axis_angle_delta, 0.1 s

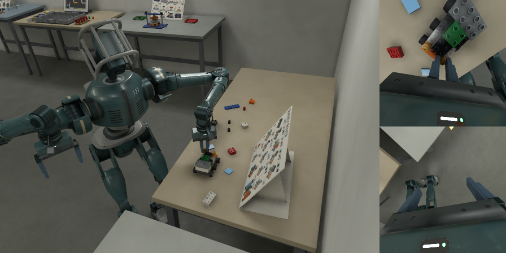R 369 -361 306, 0 0 -100, 0 -100 0, 110. L 394 238 74, 0 0 -100, -48 -88 0, 14. Base. Camera 1295 -411 996, -69 44 -58, 58 81 -7

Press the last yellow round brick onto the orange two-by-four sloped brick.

right position: 0.0 0.0 0.0
left position: 0.0 0.0 -0.2; rotation: 0.43 0.90 0.00 0.1; gripper: 0.0
base: 0.0 0.0 0.0
